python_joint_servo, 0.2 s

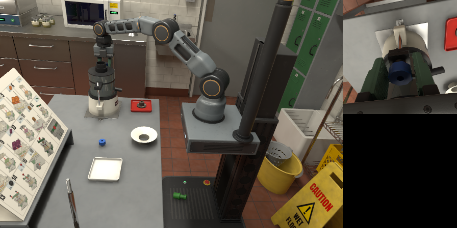R joints 27 48 56 0 76 -118, 587 -267 1031, 0 1 -100, -100 -2 0, 37. Torso joints 521. Base. Camera 356 991 1555, -10 -84 -54, -99 6 9
arm.servo_j([0.472, 0.839, 0.982, 0.007, 1.327, -2.061])
arm.gripper.move(0.037)
torso.move(0.521)
base.move(0.000, 0.000, 0.000)

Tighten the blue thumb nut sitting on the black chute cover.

arm.servo_j([0.471, 0.841, 0.977, 0.003, 1.332, -2.439])
arm.gripper.move(0.000)
